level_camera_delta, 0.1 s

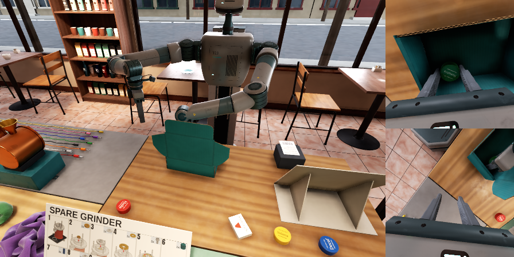R -273 545 920, 0 100 0, 35 0 -94, 49. L -59 730 788, -4 99 -17, 96 -1 -28, 56. Base. Camera 756, 0 56 83, 100 1 0

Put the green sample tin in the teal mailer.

R500500500 L500505500500500500490
